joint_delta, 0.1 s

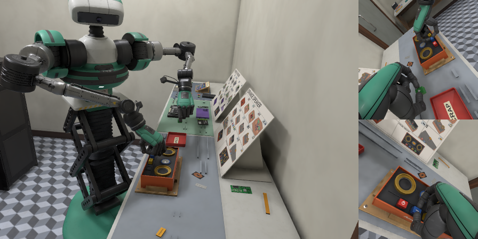R joints 94 34 -110 100 63 -40 41, 498 -10 866, -5 -1 -100, 76 65 -5, 3, tips 18 33 107, 19 58 108, 7 45 62, -10 43 56, -22 42 51. L joints 108 83 -117 131 74 -42 13, 406 210 931, 0 0 -100, -77 64 0, 3, tips 18 -33 106, 19 -58 108, 7 -45 63, -10 -42 56, -22 -42 51. Torso joints 276. Base. Camera 1156 -486 1347, -68 63 -37, 66 75 5

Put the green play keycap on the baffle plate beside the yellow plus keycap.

R498499499498497501501497t500504497i501494497m500500500r500500500l500500500 L500500500500500500500497t500496498i501504498m500500501r500500500l500500500 B500500500
